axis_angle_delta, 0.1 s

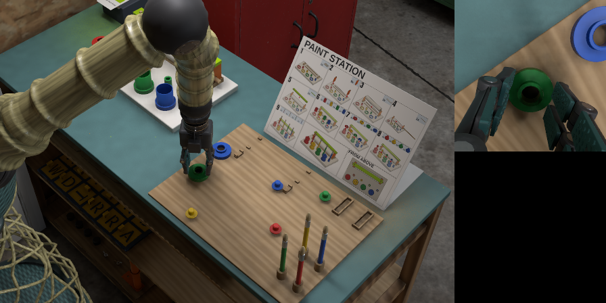R 577 -291 50, 0 0 -100, 69 -72 0, 46. Base. Camera -153 -1259 1407, 44 51 -73, 76 -65 0

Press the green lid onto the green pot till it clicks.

position: 0.0 -0.1 -0.9; rotation: 0.06 -0.98 -0.21 0.2
base: 0.0 0.0 0.0
